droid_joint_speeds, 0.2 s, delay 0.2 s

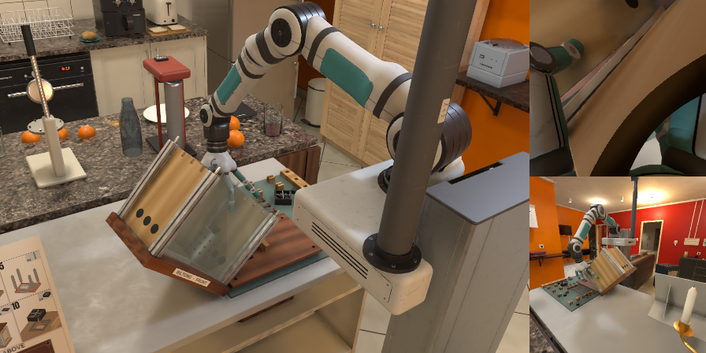R joints -11 65 78 10 52 4, 598 142 129, -25 10 -96, 97 0 -25, 62, tips 0 -71 145, 104 -34 137, 13 18 146, -14 19 146, -107 -35 134. Torso joints 985. Base. Camera -428 679 935, 70 -47 -53, -53 -84 5

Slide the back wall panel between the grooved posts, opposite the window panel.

[0.00, 0.00, 0.00, 0.00, 0.00, 0.00, 0.20, 0.000, 0.000, 0.000, 0.000, 0.000, 0.000, 0.022, 0.026, -0.007, -0.016, 0.020, -0.002, 0.000, 0.000, 0.000, 0.000, 0.000, 0.000, 0.00]
